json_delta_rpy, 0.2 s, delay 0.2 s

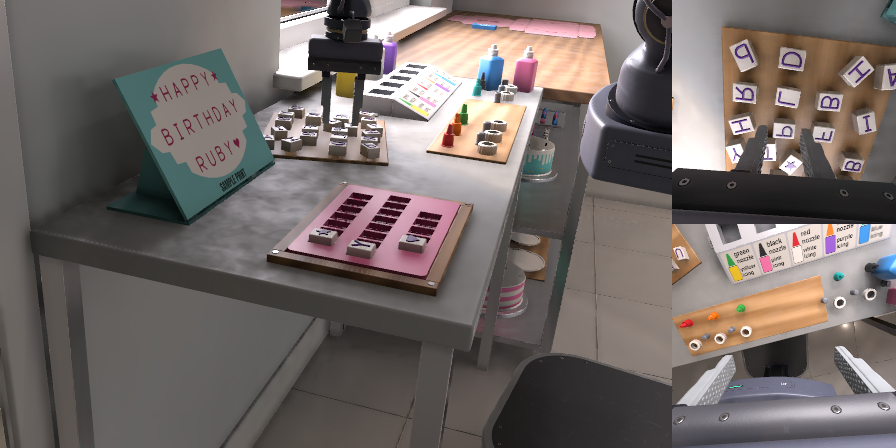R 365 -96 269, 0 0 -100, 0 -100 0, 110. L 516 258 44, 0 0 -100, 89 46 0, 35. Camera 16 1236 322, 42 -82 -39, -88 -48 6

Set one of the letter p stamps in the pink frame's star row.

{"left": {"position": {"x": 0.3, "y": 0.1, "z": -7.2}, "rotation": {"roll": 0.0, "pitch": 0.0, "yaw": -0.3}}}
